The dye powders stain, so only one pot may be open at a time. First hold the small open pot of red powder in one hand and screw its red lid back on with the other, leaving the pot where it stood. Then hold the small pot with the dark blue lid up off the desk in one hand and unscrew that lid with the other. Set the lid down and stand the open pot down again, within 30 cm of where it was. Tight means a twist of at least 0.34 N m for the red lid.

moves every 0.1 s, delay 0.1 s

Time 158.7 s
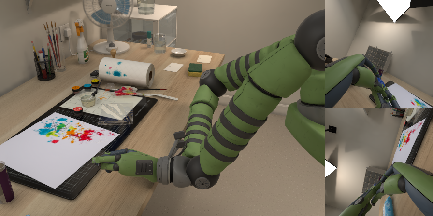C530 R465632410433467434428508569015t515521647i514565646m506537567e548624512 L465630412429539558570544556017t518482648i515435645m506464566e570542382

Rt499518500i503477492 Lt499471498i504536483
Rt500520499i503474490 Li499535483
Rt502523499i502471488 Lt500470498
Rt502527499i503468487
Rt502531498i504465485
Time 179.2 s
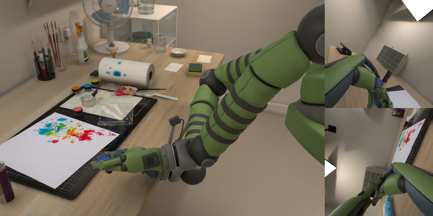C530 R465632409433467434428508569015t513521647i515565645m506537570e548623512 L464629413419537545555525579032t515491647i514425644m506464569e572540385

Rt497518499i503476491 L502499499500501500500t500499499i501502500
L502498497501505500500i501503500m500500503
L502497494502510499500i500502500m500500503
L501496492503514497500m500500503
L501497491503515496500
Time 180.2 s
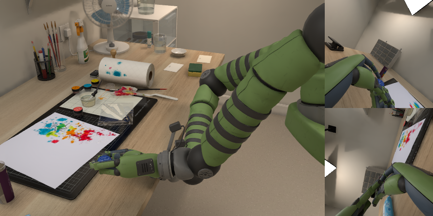C530 R466632409433467434428508569016t511520646i516565645m506538570e548623512 L465629411430538560570521569032t516493646i515426644m506465578e570536376

Rt498524499i502473489 L501501497507502500500e497505493
Rt499535497i503464483 L501503495513503500500t499497500i500503500m500501503
Rt499536497i503463483 L501503495512503500500t499495500i500505500
Ri504462482 L501501497i500505500
Rt499535496 Lt499495500i500505500
Lt499495500i500501500
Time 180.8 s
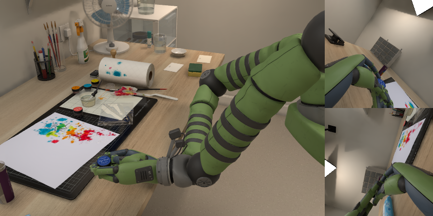C530 R465632409433467434428508569014t511522647i513565645m506538570e548623512 L465629410432531566572512568026t516489646i515431644m506465579e568538371

Rt498535496i507461481 Lt499499500
L501499500t499488501i501513496m500502500
Lt499475501i502526491m500501497
Rt498534496i504462482 Lt500462499i503534486m500500496
Lm501500496
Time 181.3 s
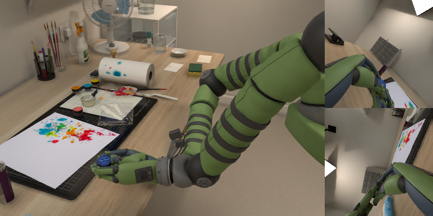C530 R465632409433467434428508569014t510523647i517565645m505538570e548623512 L465629410432531566572512568020t516484647i515433643m506465579e568538371

Lt501465497i504533486m501500496
Ri506461481 Lt501467497i505534485
Lm500500496
hold
Rt507535497i500462482
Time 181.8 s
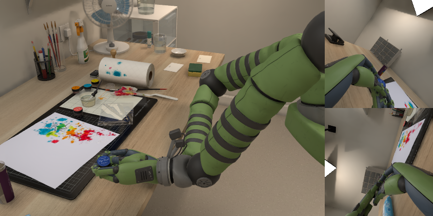C530 R465632410433467434428509569014t509523647i519565645m505538570e548623512 L465629410432531566572512568017t516480648i512433643m507464576e568538371

Lt500468497i507534486m500500496
hold
hold
Lt500467498m501500496
hold
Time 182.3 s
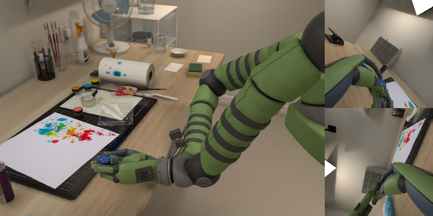C530 R465632409433467434428508569013t513523648i515566645m506538570e548623512 L465630410432531566572512568018t515482647i522434644m506463572e568538371

Lt503467498i496533485m501500496
hold
Lt504467498
hold
hold
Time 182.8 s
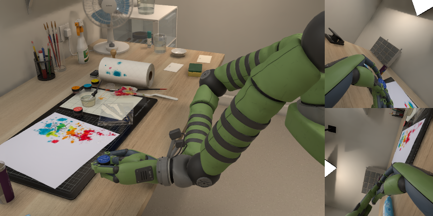C530 R465632409433467434428508569013t514524648i514566645m506537569e548623512 L465629410432531566572512568017t515481647i519434644m507463571e568538371

Lt504468498m500500497
hold
hold
hold
Lt504468498m500501497
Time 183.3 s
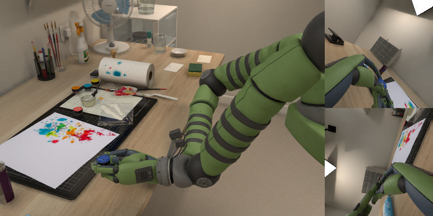C530 R465632409433467434428508569013t515524648i514566645m506537569e548623512 L465630410432531566572512568017t517480648i519434644m506463569e568538371

L500499500500499501500
L499499501499497502500
L499499502498494503500
L498499504497489505500
L499499504497484505500
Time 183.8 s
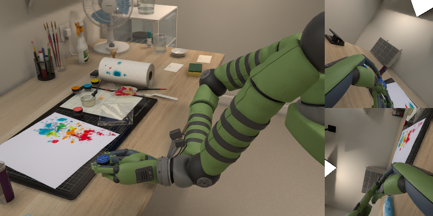C530 R465632409433467433428509569012t515525648i514567646m506537569e548623512 L465630410430531564570514570016t518480648i518434644m506464567e568539372

L499499504497480505500
Rt502533495i506459481m501499497 L500499504498480504500
L499499502499485503500
hold
Rt500533495i508457480 L499499499
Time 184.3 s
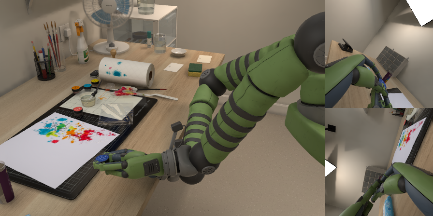C530 R465632409433467433427509568010t517527648i512568646m506537569e548623512 L464629411417528548554520582017t519481648i518434644m506464567e570543382

hold
hold
hold
hold
hold
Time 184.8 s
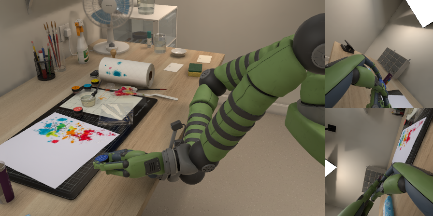C530 R465632409434467433427509568009t519529648i511569646m507537568e548623512 L464629411415528544550520584017t519481648i518434644m506464566e570543383

hold
hold
L500499500499491502500
L500499501498484502500
L501499502498484502500
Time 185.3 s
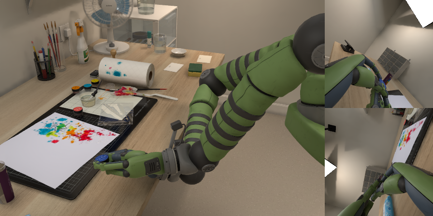C530 R465632409434467433427508568009t519529648i511569646m507537568e548623512 L464629411414528543549521585017t519481648i518434644m506464566e570544383

L500499500t502466497i500532486
hold
hold
L499500498500498501500
Lt499468497
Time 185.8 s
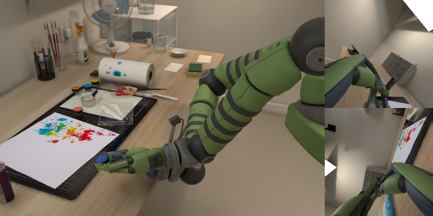C530 R465632409434467433427509568008t519530649i511569646m507537568e548623512 L464629411409527531538523590016t521481648i513434644m506464566e571546387

hold
Lt497468498
L500499497501501500500
L501499496502505499500
L502499494504509497500
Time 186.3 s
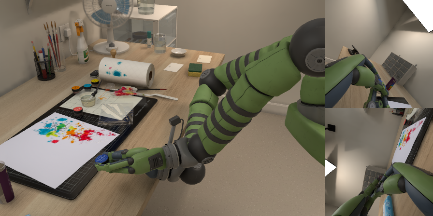C530 R465632409434467433427509568008t519530649i511569646m507537568e548623512 L464629411409526531537522590016t520480648i513434644m506464566e571547387

L503500493505512496500t497468498
L503500493504510497500
L502500495503506498500
L502500496
hold
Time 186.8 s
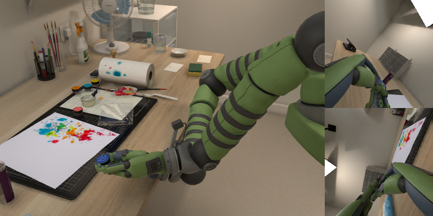C530 R466632409433467433427508568008t518529649i512568646m507537568e548623512 L465629411415528545550516585016t519480648i513434644m506464566e570542381

Lt497469497
hold
Rt499529495i507460482 Lt496472498i505529488
Rt499524496i507463485 L501500498t496476499i504525490
Rt499520497i506466487 Lt497479500i504523492
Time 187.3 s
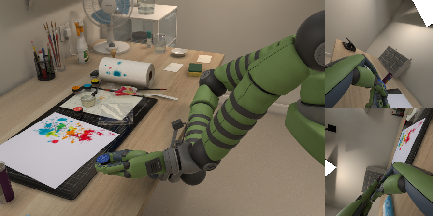C530 R466632409433467433428508568008t518529648i512568646m507537568e548623512 L465629411416528546551515585017t517481647i514434644m506464566e570542381

Rt501519498i501467487 L500500498t497481500i502520493
Rt501518498i500469488 Lt499487500i502515495
Rt502517498i501471489 Lt500495500i500505499
Rt502516499i502472490 L500501498t501500500i499500500
Ri503474491 Lt500501500i499499500
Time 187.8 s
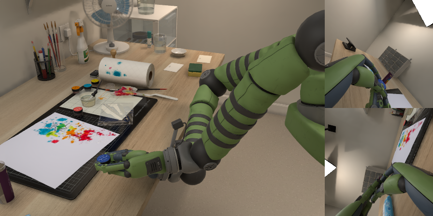C530 R465632409433467433428509569012t518525648i514568646m507537567e548623512 L465629411415528546551515585019t516483647i515434644m506464566e570541381

Rt501516499 Lt499501500i500498499
Lt498501500i500497499
Ri504475491 Lt498505500i500494500m500501502
Lt497507499
Rt500513500i503479493 Lt497508499m500502509
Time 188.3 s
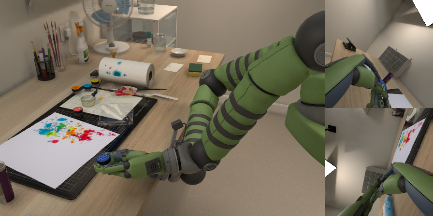C530 R465632409433467434428508569013t519524647i513567646m507537567e548623512 L465629411415528545551515585025t517487647i515430644m506464566e570542381

Rt500508500i502484495 Lt497506499m500501506
Rt500506500i502485496 L501498500500501500500t497504499m501503507
L499498500500507496500m500501508
Rt500509500 L498497499501512492500
Rt499508500 L497496498500517489500e500480476
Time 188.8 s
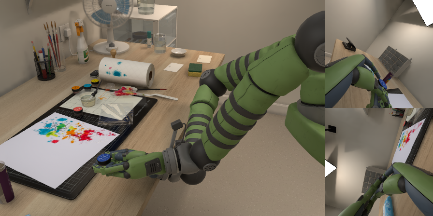C530 R466632409433467434428508569014t520522648i514567646m507537567e548623512 L465629411416529547552515584033t515495646i514427644m506467574e570541381

Rt499508499i501484495 L497496499500519487500t498499500e500480473
Rt500510499i502482494 L496496500499520487500t499498500m501499505
Rt500511499i502480493 L496496500498519488500t499497500
Rt500512500i503477493 L497497500498514491500t500497500m501499506
Rt500513500i503475492
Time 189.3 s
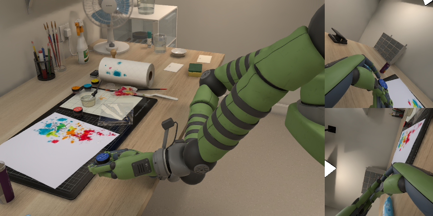C530 R465632410432467434428509569012t520526647i513569646m507537567e548624512 L464629411436541565573504568033t515494646i514427644m507466578e570533369

Rt500514499i503474491 Lm500500506
Lt499499500m500501506
hold
Lm500501506
L501499503498501500500
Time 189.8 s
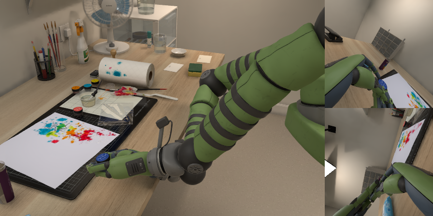C530 R465633410432467434428508569011t520527647i512568646m507537567e548624512 L464629411443545568577502563031t517493646i514427644m507466580e570532366

L501499506494501500500
L501498508493501501500t498495500i500507499m500501501
L501499508494500501500
Lt498495500m500501499
Rt499512500i504477493 Lt499500500i501501500m500501500
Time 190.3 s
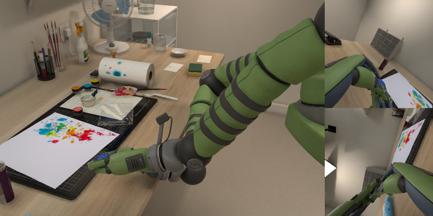C530 R465632410433467434428508569012t520526647i512568646m507537567e548624512 L464629412443549566578506563026t516490646i514431644m507466581e571531370

Rt499514500i504475492 Lt499494501i501506499m500501499
Lt499487501i501512497m500500496
Lt499481501i501516495
Lm500500496
Lt500484501i502517495m500500496
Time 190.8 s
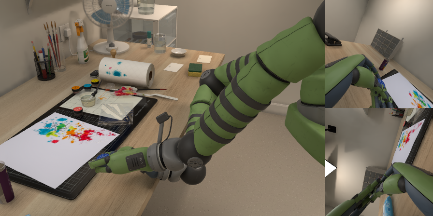C530 R465632410433467434428508569011t520526648i512568646m507537567e548623512 L464629413443550565578507563022t516486647i515433643m506465579e571531371

hold
Lm501500496
Li502518494m501500496
hold
hold
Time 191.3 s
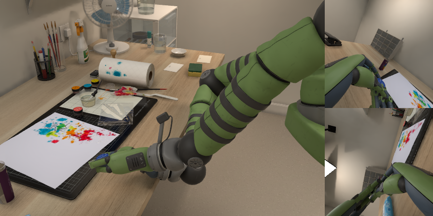C530 R465632410433467434428509569011t520526648i512568646m507537567e548623512 L464629413443550565577507563019t516483648i515433644m506464575e571531371

Rt498510499i504479493 Lm500500496
Rt498507499i504481494
R502498500502499499500t498505499i504483495
R503498502503499498500t498505500i503485496 Lm500500496
R504498503505499498500t498505500 L501499501
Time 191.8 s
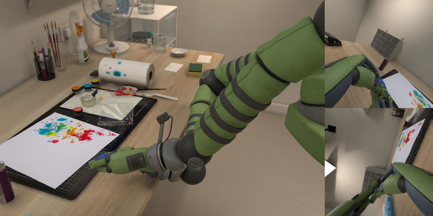C530 R465632410433468434428509569013t520524647i513568646m507537567e548623513 L464629413443550565577507563019t516483648i515433644m506464572e571531371

R505499504505499498500t498504500i502486496m500499500
Rm500499501 Lt501487500i501517495m501500497
Rt498504500m500499502
Ri502487497
R503499499501500500500m500499502
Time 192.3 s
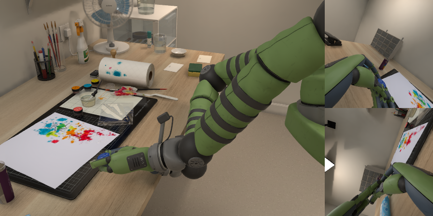C530 R466633411433473431427507568014t520522647i513568646m507536568e548620516 L465629413443550565578507563021t517485647i515435644m507463569e571531371

Rt497504500m500499502
Rm500499502
hold
Rt498509500i503484496 Li502514496m500500498
Rt499514500i503480494 Lt500487501i502513496
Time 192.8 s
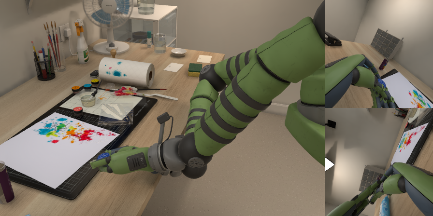C530 R466633411433474431427507568014t519522647i513568646m507535569e548620516 L465629413443550565578507563021t517485647i515435644m507463568e571531371

Rt499507500i501490497m500500501 Li501513496
Rt500499500i499500500m500501500 Lt500489500i501512496
Rt500497500i500501500m500500499
R502499500t500496500i501501500m500499500 Li501512496
Rt500496500i501501500m500499500
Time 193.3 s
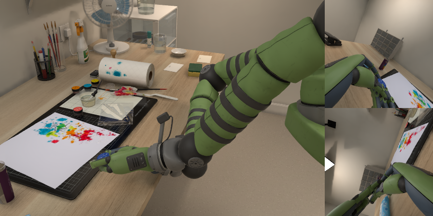C530 R466633411433474431427507568015t520523647i512571646m507536569e548620516 L464629413443550565578507563021t517485647i515435644m507463567e571531371

Rt499496500i500501499
Rt497491499i501504498m500500503
Rt496490499i502503497m500500505 Lt499494501i501508498
Ri503501497m500499505 Lt499497500i501505498
Ri502498499m500500503 Lm500501500
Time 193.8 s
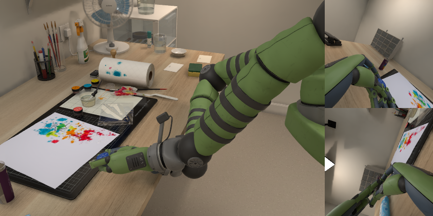C530 R466633411433474431427507568024t519516647i513575645m507535570e548620516 L464629413443550565578507563021t517485647i515434644m507463567e571531371

R501499500500500501500t498499500i501497500m500500503 L501500499501502503500t499497500
R500500502499501503500i500496501 L501501499503504508500i500505499
R499501503499501505500t498500500i500496500m500500503 L501502498504505513500
R498501504498502506500m500500503 L502502499505506516500t499495501i500506499m500501500
R498500504498501505500i500497500 L502501499504505514500t499494501i501508498
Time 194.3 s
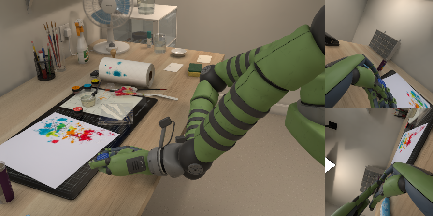C530 R466633411433472432428506569029t516510646i515573644m506535575e548621515 L464630413442545568579511560023t517487647i515433644m507464568e569534368

R499500502499501504500i500498500m500500503 L502500500503504509500t499496500i501506498m500500499
R500499501i500499500
Ri500501500m500500503 Lm501500500
Li500505499
Lm500501501
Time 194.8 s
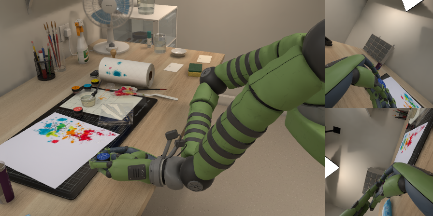C530 R465633412434467433428503569028t516510646i515570644m506535577e548622514 L464629413440535572580519557023t517487647i515434644m507464568e567540365

Ri500501500
hold
hold
hold
hold
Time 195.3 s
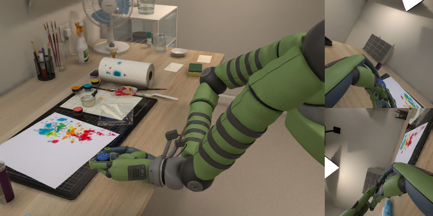C530 R465633413434467433428503570029t516510646i515572644m506535578e548622514 L464629413440535572580519557023t517486647i514433644m507464568e567540365

R500499499495499497500
R500500499492498496500t499502500i500497500m500498503
R500500499492498496500t499504500i500494500
R500499499495499497500
Rt499504500i500494500
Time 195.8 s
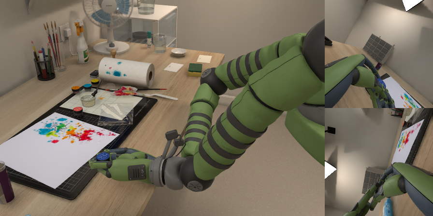C530 R465633412434465434427510568026t516511646i515569644m506534579e549623514 L464629413440535572580519557023t517486647i514433644m507464568e567540365

R501498499t499504500i500499500
Rt499505500
Rt499505500
Rt499505500
Rt499505500
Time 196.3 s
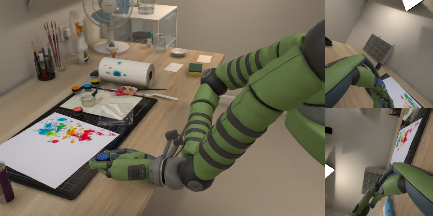C530 R465633412433465434427512568021t516515647i515567644m506534580e549623514 L464629413440535572580519557023t517486647i514433644m507464568e567540365

Rt499505500
Rt499505501i501492498m501499500
Rt499510501i501486496m501500496
Rt499514501i501483495
Rt499515500m500500496
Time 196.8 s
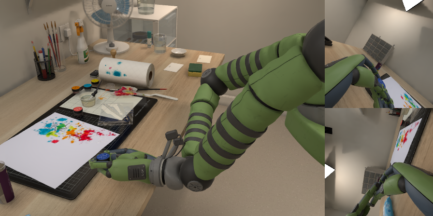C530 R465633412433465434427512568016t516518647i515566644m506534580e549623514 L464629413440535572580519557023t517486647i514433644m507464568e567540365

Rt499515500i501484495m500500496
Rt500525499i503476491 Lt499492501i501510497
Rt501534497i504468486m501500496 Lt500486501i502515495
Rt501535497i504467485m501500496 Lt500486501i502516495m500500499
Rt501536497i504465485 Lt500485501i502517495
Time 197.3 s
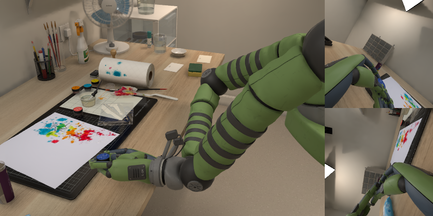C530 R465633412433465434427512568014t516521647i515565644m506535577e549623514 L464629413440535572580519557021t517485647i515434644m506464568e567540365

Rm500500496 Lm500500498
Rt501536496m500500496 Lt500484500i502519494
Lt499487500i501517495
Rt501536495m500500496
hold
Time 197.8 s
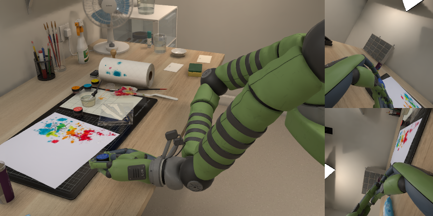C530 R465633412433465435427512568013t516522648i512565644m506535574e549623514 L464630413440535572580519557020t517483647i515434644m506463567e567540365

L502499499
Ri506464484m501500496 Lt500483500i503521493
Lt500487500i503517494
hold
Rt502536496m500500496 Lt500485501i502519494
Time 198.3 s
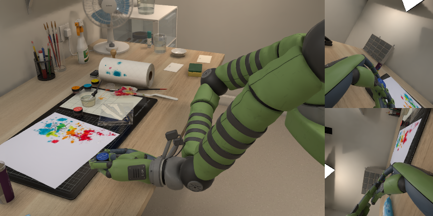C530 R465633413433465435428512568013t516523647i522566645m507536571e549623514 L464629413440535572580519557019t516483647i515434644m506463567e567540365

Lt501482501i502521493
Lt501478500i502524491
Lt501476499i502527489
Lt502472499i503530488
Lt502469498i503533486
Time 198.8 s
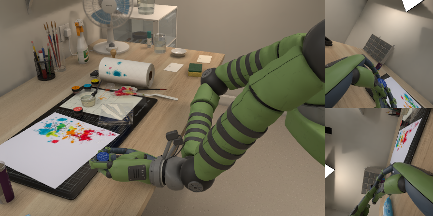C530 R465633413433465435427513568012t514525647i525566645m506537570e549623514 L464629413440535572580519557018t516482647i515434644m506463567e567540365

Lt502467498i504535485
hold
hold
hold
hold
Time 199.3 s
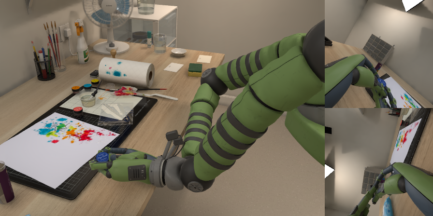C530 R465633413433465434427513568011t514525647i525566645m506537570e549623514 L464629413440535572580519557017t516480648i512434644m506463567e567540365

Li506534485
hold
hold
hold
hold
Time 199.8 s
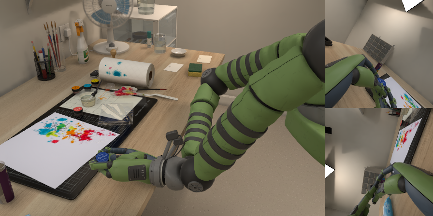C530 R465633413433465434427513568011t513525647i525566645m506537570e549623514 L464629413440535572580519557016t516480648i512433644m506463567e567540365

hold
hold
Lt500470497
L501499501500498500500
R502498497 L501499502500495500500
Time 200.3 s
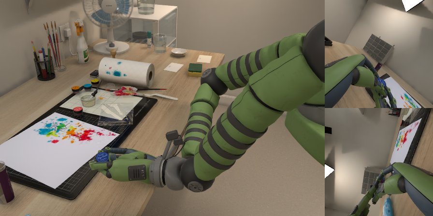C530 R465633413433465434427513568011t513525647i525566645m506537570e549623514 L464629413440535572580519557017t516480648i512433644m506463567e567540365

R503498496e502504497 L501499503500491500500
R503498495 L501500504500489500500
R503498495 L501500504500489500500
R503498495 L501500503
hold
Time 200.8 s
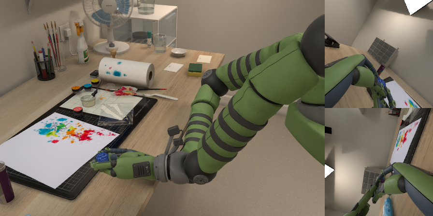C530 R465633412433465435428513568011t514527647i525567646m506537570e550624514 L464629413432534565572519566017t515480647i512433644m506463567e568539370

hold
hold
hold
hold
hold
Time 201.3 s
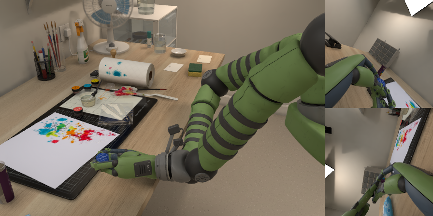C530 R465633412433465435427513568010t514527647i525568646m506537570e550624514 L464629413431534563571519567017t515480647i512433644m506463567e568539371

hold
hold
hold
L501500503500495500500
L501500503501491500500
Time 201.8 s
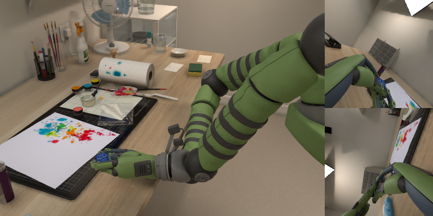C530 R465633412433465435428513568010t514527647i525568646m506537570e550624514 L464629413431534563571519568017t515480647i512433644m506463567e568539371

L502500505501487499500e504503521
L501500505501487499500e504504521
L501500504e503504517
L501500502500495499500
hold
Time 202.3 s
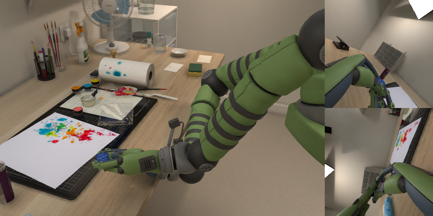C530 R465633412433465434427513567010t514527647i525568646m506537570e550624514 L464629413422534553561518577017t514480647i512433644m506463567e569540377

L500500501t501470498
hold
hold
L501500501500495500500
L501500502500492499500
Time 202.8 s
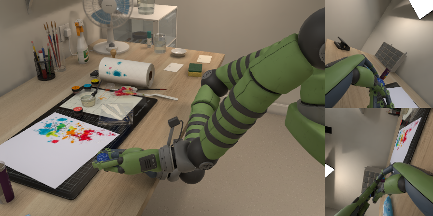C530 R465634411433465434427513567010t513527647i525568646m506537570e550624513 L464629413422535552560518578016t515479648i512433644m506463567e570539378

L502500503501489499500
L502500502501489499500
L502500501501491499500
hold
hold
